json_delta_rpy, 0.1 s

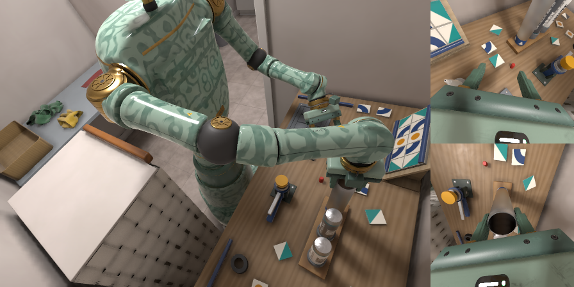R 594 -120 231, 0 -1 -100, 98 21 0, 51. L 521 89 139, 46 -60 -65, -79 -62 1, 70. Base. Camera 546 -448 843, -48 43 -77, 85 46 -27

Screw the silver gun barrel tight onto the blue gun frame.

{"right": {"grip": 0.36}}
